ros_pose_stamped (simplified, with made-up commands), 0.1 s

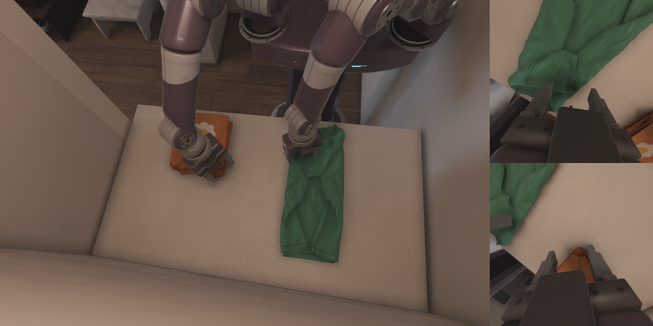R 433 -267 143, 1 24 -97, 77 -62 -15, 60. L 340 -47 80, -1 8 -100, 45 -89 -7, 70. Base. Camera 677 -88 916, -32 -14 -94, -15 98 -9
right_pose: {position: {x: 0.4333, y: -0.2673, z: 0.1425}, orientation: {x: -0.900, y: -0.420, z: -0.054, w: 0.106}}
right_gripper: {position: 0.0601}
left_pose: {position: {x: 0.3401, y: -0.0466, z: 0.0798}, orientation: {x: -0.972, y: -0.232, z: -0.005, w: 0.039}}
left_gripper: {position: 0.0701}
base: {forward: 0.0000, left: 0.0000, turn_left: 0.000}

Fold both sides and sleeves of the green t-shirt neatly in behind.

right_pose: {position: {x: 0.4332, y: -0.2672, z: 0.1426}, orientation: {x: -0.900, y: -0.420, z: -0.054, w: 0.106}}
left_pose: {position: {x: 0.3414, y: -0.0328, z: 0.0879}, orientation: {x: -0.980, y: -0.199, z: 0.002, w: 0.028}}
base: {forward: -0.0001, left: -0.0001, turn_left: 0.000}
